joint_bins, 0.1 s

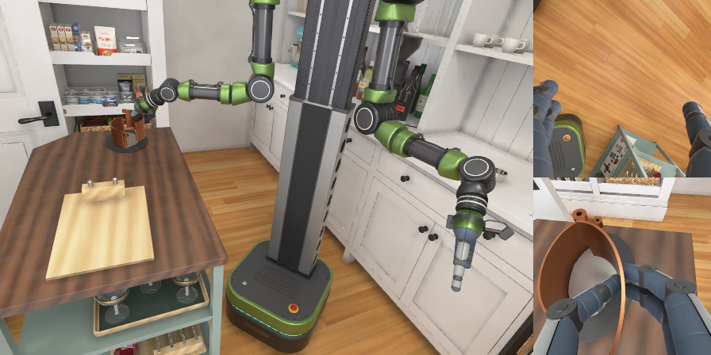R joints 62 -11 99 -7 -31 129, 216 -666 123, -32 -65 -69, -91 42 2, 0, tips 0 -6 144, 12 7 146, -12 7 146. L joints 58 -1 94 49 -63 97, 408 568 109, 27 20 -94, 96 -18 24, 126, tips 0 75 145, 12 -74 147, -12 -74 147. Torso joints 840. Base. Camera 1120 371 629, -78 -37 -50, -47 87 10

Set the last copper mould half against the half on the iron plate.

130 132 118 118 132 139 0 128 128 128 128 128 128 128 128 128 128 128 128 128 128 128 255 128 128 128 128 128 128 128 128 128 128 128 128 128
